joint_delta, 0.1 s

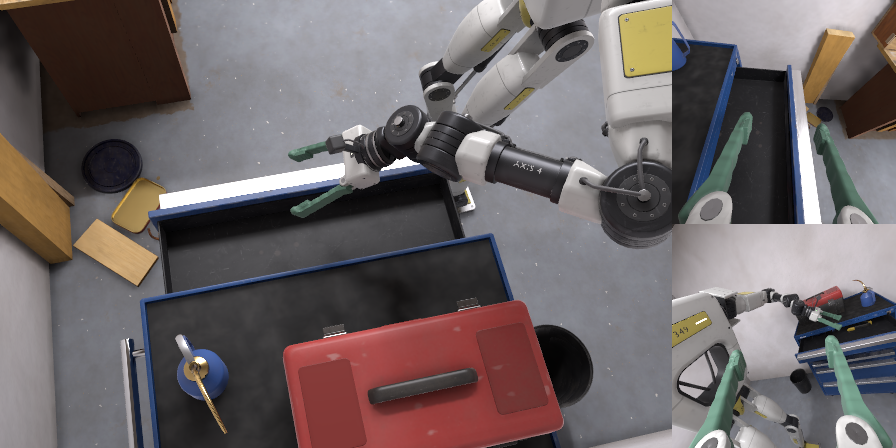R joints 78 47 -54 95 -56 56 -113, 476 -118 447, -32 94 -10, 91 27 -31, 124. L joints 68 76 -77 122 -22 -38 -82, 564 401 200, 75 -11 -65, -14 -99 0, 98. Torso joints 559. Camera 633 893 1256, -10 -35 -93, -98 20 3

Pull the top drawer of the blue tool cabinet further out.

R500500500500500500500500 L445416476464636402427495
